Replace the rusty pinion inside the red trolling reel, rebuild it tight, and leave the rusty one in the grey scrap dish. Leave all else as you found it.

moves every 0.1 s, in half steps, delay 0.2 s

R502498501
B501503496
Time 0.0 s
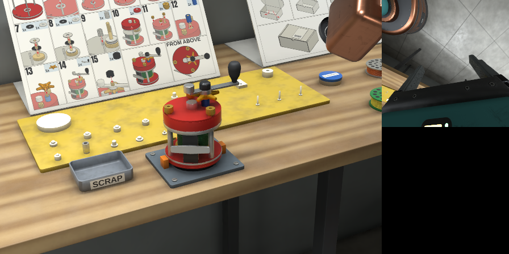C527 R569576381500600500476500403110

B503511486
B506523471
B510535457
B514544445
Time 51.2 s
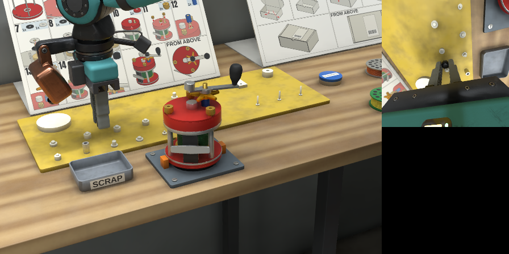C527 R455623493499600500542500409017

R503512499
R502506501500500500510
hold
hold
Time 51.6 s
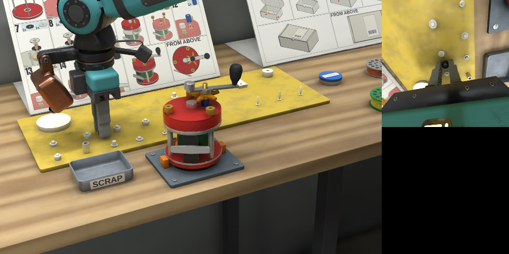C527 R455626493499600500542500409019

R503496499
hold
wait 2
R502476501
R502454501
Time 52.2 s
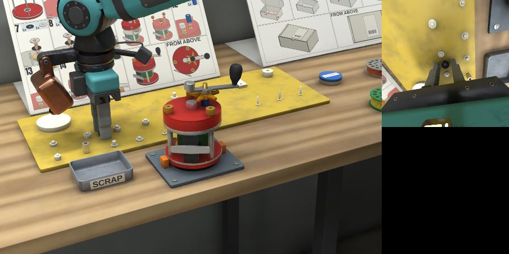C527 R455626493500600500542500409027

R502428501
R505412498500500500505
R511392496
R519372491
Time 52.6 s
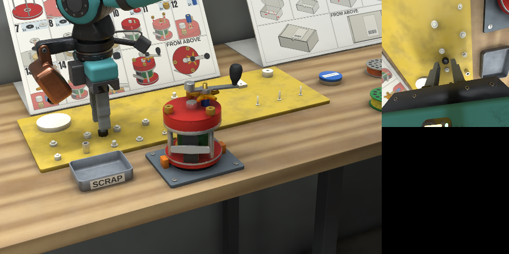C527 R455617493500600500542500409027

R535360485
R553358476
R578374465
R602396455
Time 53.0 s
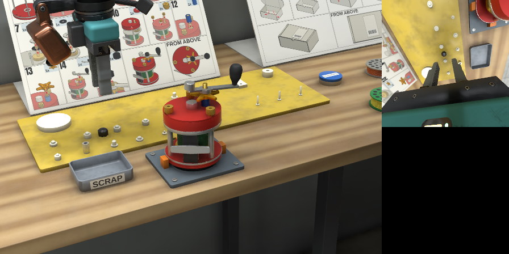C527 R459599491499600500542500409032

R622428446
R635456441
R641476437
R644490437
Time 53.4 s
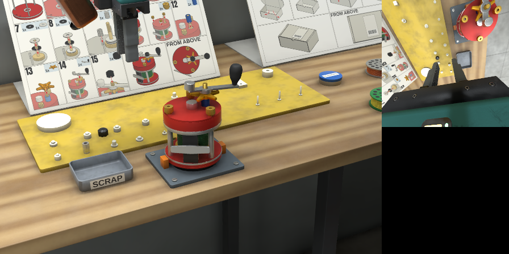C527 R476586484499600500542501409032

R633504440
R617518448
R580532464
R548538478
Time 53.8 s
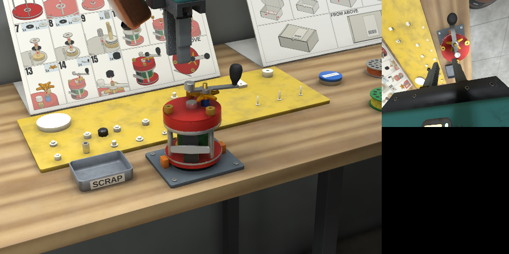C527 R496586474499600500542501409032

R522532490
hold
hold
hold
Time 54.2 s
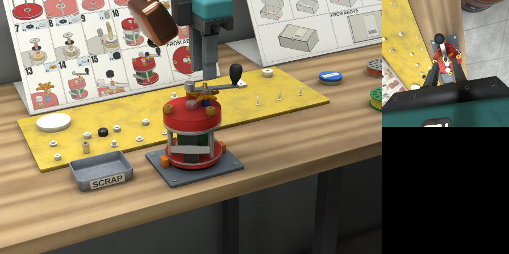C527 R502591472500600500542500409032

hold
R502514501
R502528501
R502536501
R503532499
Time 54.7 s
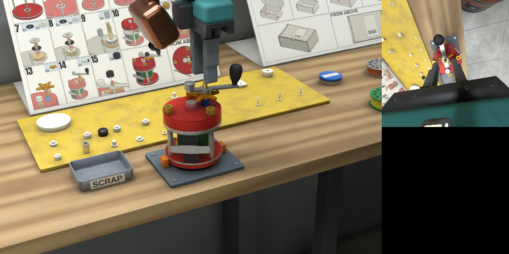C527 R502593472500600500542500409032

hold
R503508499
hold
hold
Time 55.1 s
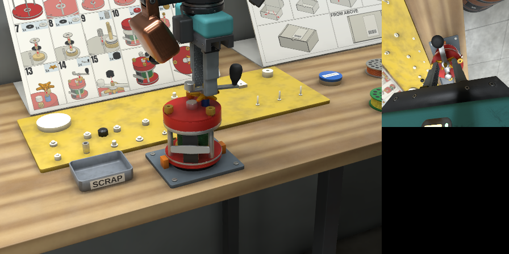C527 R502597472500600500542500409032

R504498500500500500480
hold
hold
hold
hold
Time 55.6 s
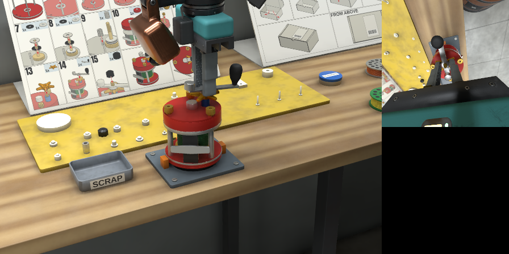C527 R502597472500600500542500409019

hold
R502484501500500500504
R502470501
R502456501
R503450503
R500446524
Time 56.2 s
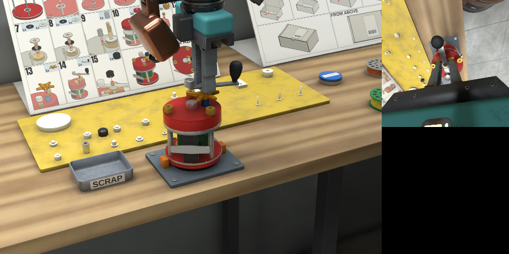C527 R502593472500600500542500409019

R496446551
R491458595
R489474629
R486490654
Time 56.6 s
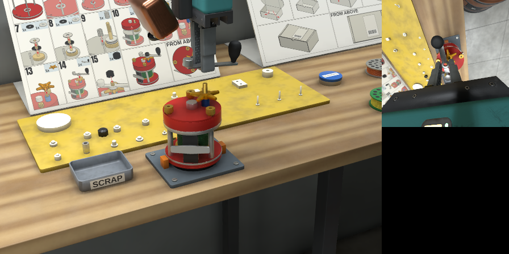C527 R501586480500600500542500409019

R486504665
R486526665
R487552657
R489588634
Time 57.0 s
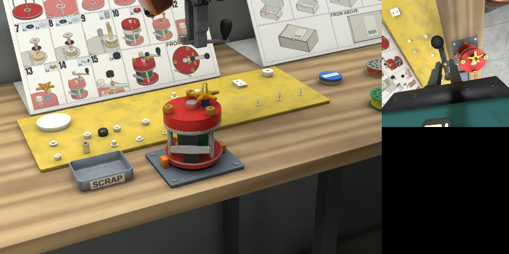C527 R499587502500600499542500409019

R493618607
R496634571
R498636543
R501616522
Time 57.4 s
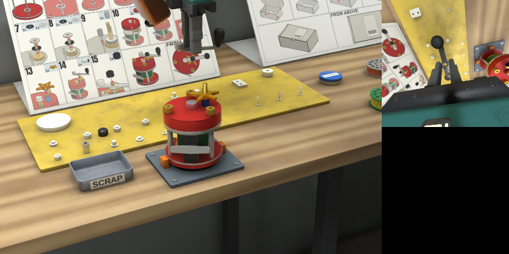C527 R497602520500600499542500409019

R502590510
R503554503
hold
hold
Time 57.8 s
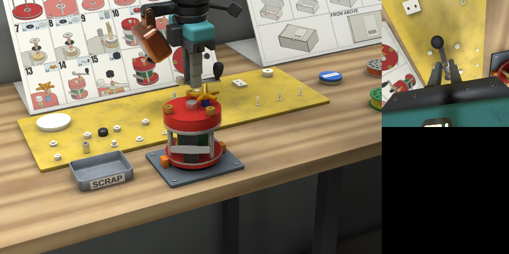C527 R497619523500600500542500409019

R503502499
hold
hold
R501508498
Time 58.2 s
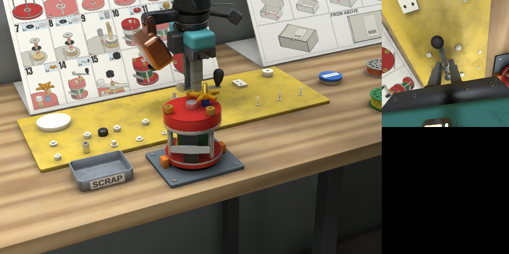C527 R497620523500600500542500409019

R501518498
R503526499
R502528501
R502524501
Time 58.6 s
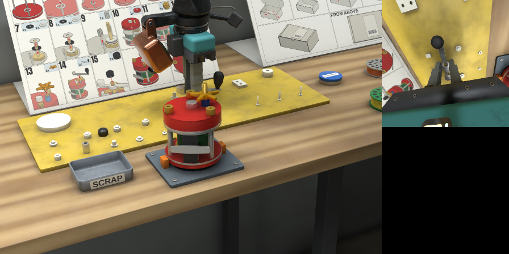C527 R497622523500600500542500409019

R502520501
R503512499
R503506499500500500516
hold
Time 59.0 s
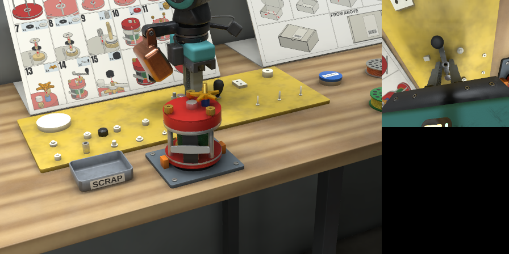C527 R497626523500600500542500409019

hold
hold
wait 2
R502474501
R503448499
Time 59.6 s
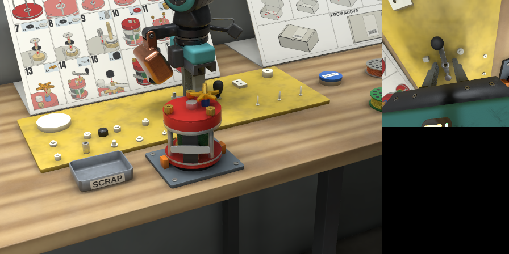C527 R497627523500600500542500409035

R503420499
R503404495500506500525
R502396492500542500500
R502396486500584500500
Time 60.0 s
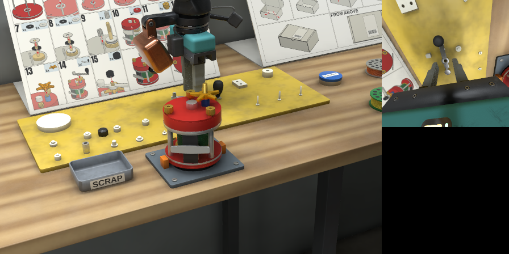C527 R497617523500600500541500409035

R505398478500620500500
R507402469500640500500
R506410456500646500500
R508418447500646500500
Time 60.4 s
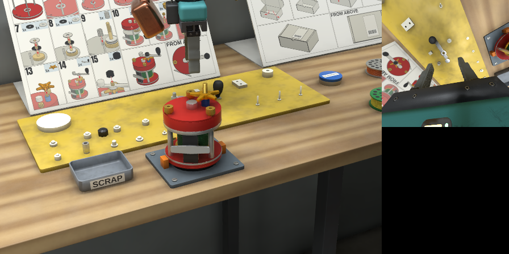C527 R497602520500600500491500400060

R509430437500644500500
R510442427500644500500
R511456420500642500500
R511468414500640500500
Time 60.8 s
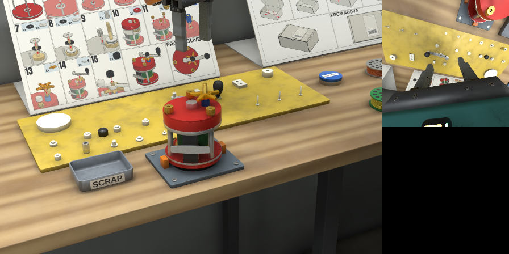C527 R498591512500600500424500435060

R511480412500638500500
R512488411500638500500
R512492409500638500500
R511496410498638500500
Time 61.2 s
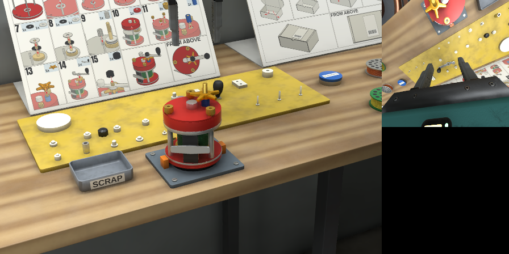C527 R499587499500600500400500503060

R513496409498638500500
R512498410498638501500
R513500410500636500500
R511506417500626500500
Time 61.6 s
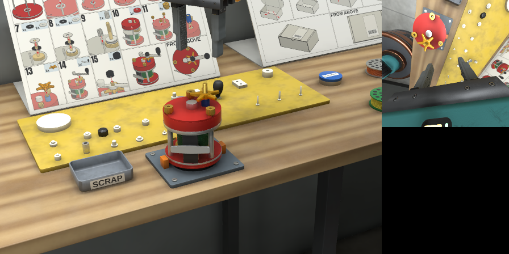C527 R501587485500600500428500569060

R509522435500602500500
R507528459500574500500
R505524478498542499500
R504514491498520500500
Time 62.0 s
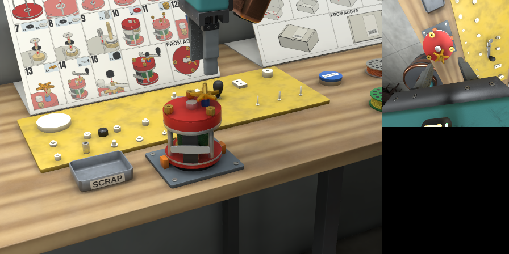C527 R502589474500600501479499598060

hold
hold
hold
R502510500500502500500
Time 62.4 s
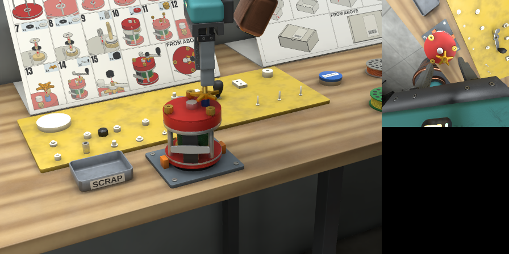C527 R502591472500600500488500599060

R502524500
R502536500
R502538500500502502500
R502532500
R502524500
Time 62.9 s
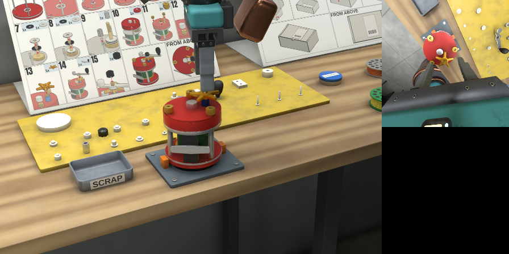C527 R502596472500600500489500599060

hold
R504508500
hold
hold
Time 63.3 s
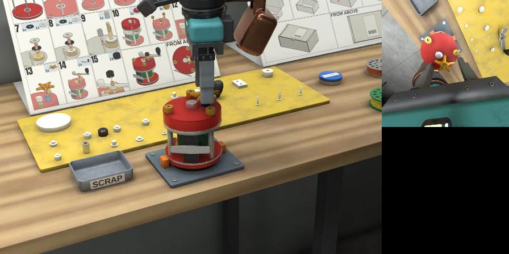C527 R502599472500600500489500599060

hold
R502496500500500500476
hold
hold
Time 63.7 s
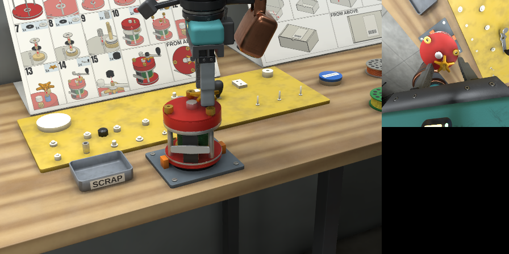C527 R502600473500600500489500599056

hold
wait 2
R500496500500454500500
R498496498500408500500
R498496498500366500500
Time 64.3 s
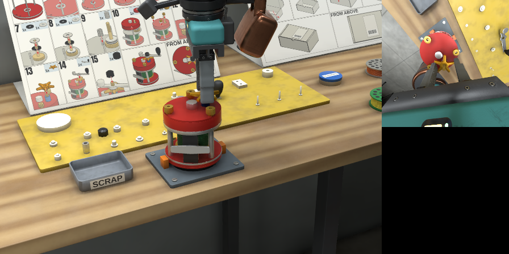C527 R502600473500600500489500599041

R499496498500348500500
R499496497500342500500
R500496497499342502500
R502496496498342501500
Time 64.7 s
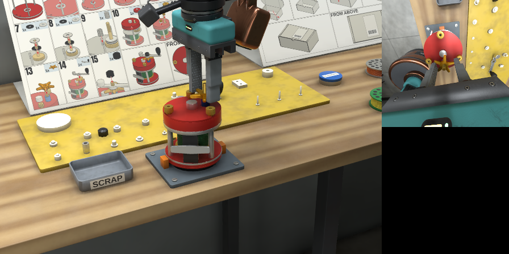C527 R502600472500600500424500565041

R502496495498342501500
R503496495500342500500
R504496496500342500500
R505496497500344500500
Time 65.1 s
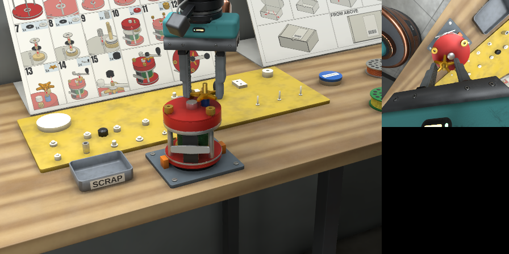C527 R501600472500600500400500497041

R503496497500344500500
R504496498500342500500
R506496497500342500500
R506496498498342501500
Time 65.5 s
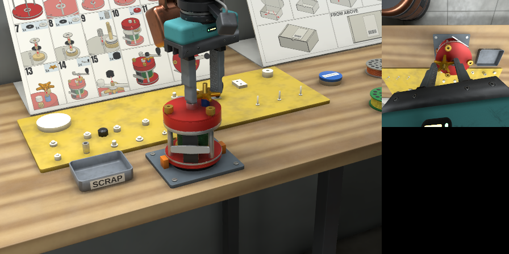C527 R502600471500600500435501424041

R506496500498342501500
R506496501498344500500
R506496502500348500500
R506496501500350500500
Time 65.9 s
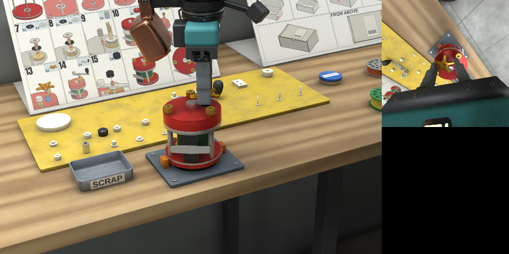C527 R502599471500600500514500401041

R504496502500350500500
R503496502498350499500
R503496503499350499500
R502496503500350500500
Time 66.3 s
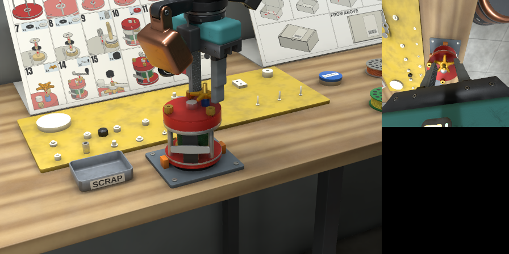C527 R503599471500600500581501441041

R501496504500350500500
R501496504500378500500
R502496502500420500519
hold
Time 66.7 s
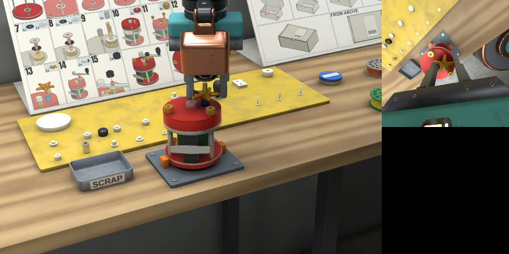C527 R503599472500600500599500517041

hold
hold
hold
R503498499500528500500
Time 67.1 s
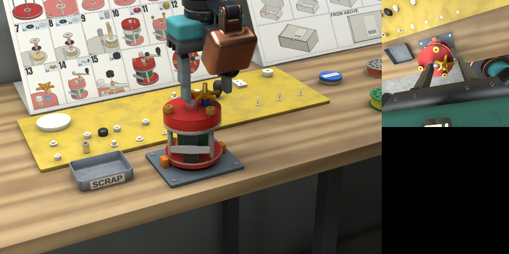C527 R503599472500600500591500541060

R503498499500570500500
R502498496500612500500
R501498496500636500500
R503498496500646500500
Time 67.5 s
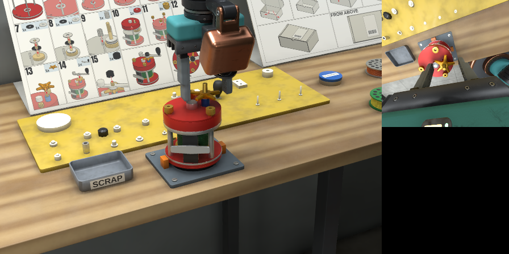C527 R503599472500600500597500523060

R502498496500648500500
R501496498500650500500
R501496497500650500500
R500496497500650500500
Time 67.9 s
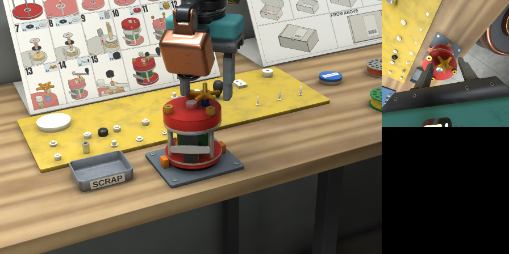C527 R503599471500600500586500449060

R500498497500652500500
R498498499502654501500
R498498499502656501500
R500498500502656500500
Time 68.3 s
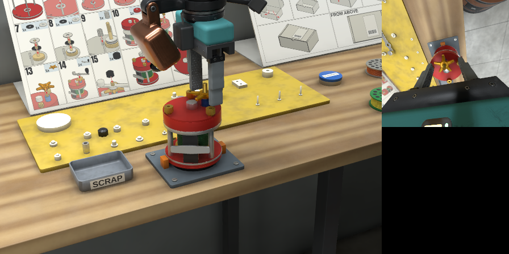C527 R502599471501600500524500403060

R500496502500658500500
R501496502500658500500
R499496503500658500500
R500498503500658500500
